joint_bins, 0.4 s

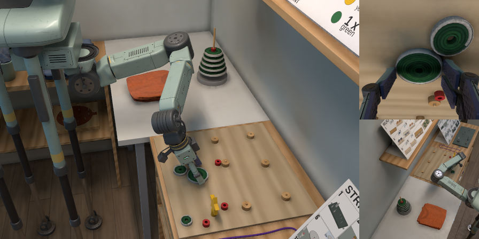R joints -6 107 94 115 98 90 64, 600 -339 833, 40 5 -91, -11 99 0, 69. Torso joints 597. Base. Camera 450 -1233 1728, 8 80 -60, 99 -10 0

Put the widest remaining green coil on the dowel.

118 136 115 132 117 133 135 127 128 128 128 128
